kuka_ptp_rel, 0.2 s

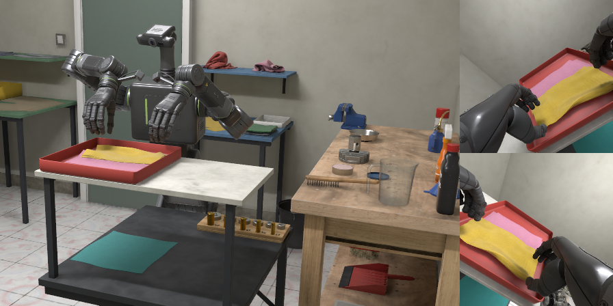R joints 125 7 -109 64 -94 62 -113, 656 12 391, 17 11 -98, 99 -6 16, 39, tips 15 20 124, 21 74 125, 4 74 125, -13 75 122, -28 77 109. L joints 91 27 -44 68 55 -83 21, 678 195 390, 14 -14 -98, -98 14 -16, 40, tips 15 -20 124, 21 -74 125, 4 -74 125, -12 -75 122, -28 -77 110. Torso joints 252. Base. Camera 2230 745 767, -95 -20 -25, -22 98 3

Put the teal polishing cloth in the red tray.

R: PTP_REL {A1 2.29, A2 1.67, A3 -0.11, A4 5.55, A5 -0.73, A6 1.39, A7 3.28}
R: GRIP(45.0)
L: PTP_REL {A1 -0.68, A2 2.04, A3 0.66, A4 5.73, A5 0.51, A6 -3.02, A7 2.63}
L: GRIP(44.7)
